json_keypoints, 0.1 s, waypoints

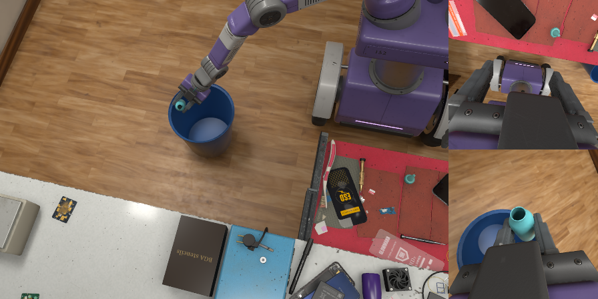R 330 -733 457, 37 -56 -75, -33 -83 45, 34. L 480 66 868, 0 0 -100, 0 -100 0, 94. Camera 903 -308 1762, -31 -17 -93, -24 97 -9
{"right": {"points": [286.5, -666.3, 546.4, 339.4, -710.8, 444.6, 321.3, -755.5, 469.1]}, "left": {"points": [479.9, 66.2, 988.5, 479.9, 9.1, 868.5, 479.9, 123.1, 868.5]}}

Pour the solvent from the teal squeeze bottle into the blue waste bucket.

{"right": {"points": [243.8, -691.7, 526.2, 288.7, -735.4, 420.6, 278.9, -779.2, 447.5]}, "left": {"points": [479.9, 66.2, 988.5, 479.9, 9.2, 868.5, 479.9, 123.2, 868.5]}}
